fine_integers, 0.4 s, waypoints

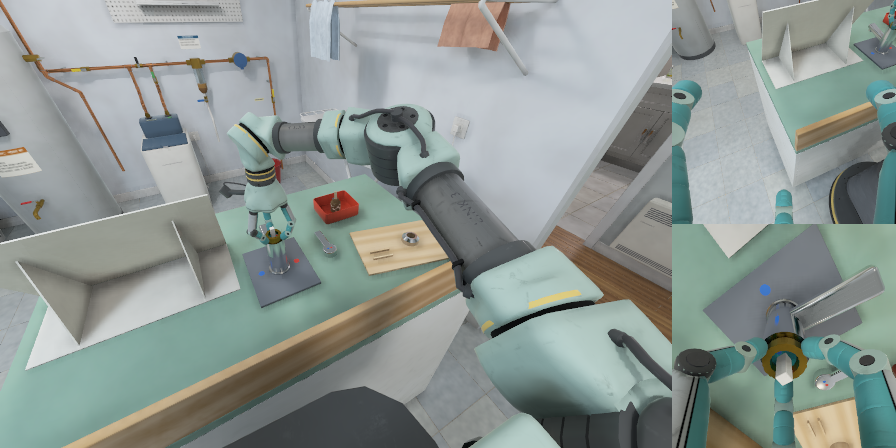R 613 -98 133, 0 0 -100, 49 -87 0, 34, tips 0 -25 147, 22 13 147, -22 12 147. L 211 502 330, 82 -26 -51, -4 -92 40, 142, tips 0 82 147, 71 -41 147, -71 -41 147. Base. Head -25 39. Camera 103 -34 556, 71 -33 -63, -42 -91 0
61321,-9794,13270,30341,7979,-27,3447,0,-2483,14688,2228,1275,14705,-2194,1242,14715,21135,50220,33009,24292,2194,12927,14210,0,8202,14657,7109,-4105,14653,-7110,-4104,14652,0,0,0,-4299,6732

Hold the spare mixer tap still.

61345,-9826,13227,31447,459,25,1775,0,-965,13886,156,98,13510,-133,76,13531,21158,50197,33018,24307,2187,12926,14210,0,8202,14656,7110,-4105,14652,-7111,-4105,14652,-1,-18,0,-4297,6731
